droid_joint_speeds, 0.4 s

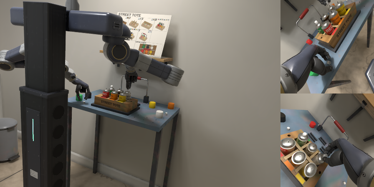R joints 44 72 -90 115 43 -72 52, 470 -81 150, 5 2 -100, 94 35 5, 7, tips 15 36 124, 24 58 125, 6 57 126, -10 43 56, -22 42 51. L joints 96 61 -128 130 29 -47 24, 332 172 47, 4 -3 -100, -87 49 -5, 25, tips 16 -27 124, 24 -66 125, 6 -67 125, -10 -40 66, -22 -39 59. Torso joints 599. Base. Camera -727 -706 460, 88 39 -25, 43 -90 11

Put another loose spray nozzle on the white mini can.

[0.15, -0.05, -0.13, -0.07, 0.10, 0.35, -0.43, 1.00, 0.000, 0.005, -0.003, 0.000, 0.000, 0.000, 0.000, -0.002, 0.000, 0.000, 0.000, 0.000, 0.000, 0.000, 0.000, -0.01, 0.00, 0.01, -0.01, 0.01, 0.00, 0.00, 0.74, 0.000, 0.000, 0.000, 0.000, 0.000, 0.000, 0.000, 0.000, 0.000, 0.000, 0.000, 0.000, 0.000, 0.000, 0.000, 0.000, 0.000, 0.000, 0.000]
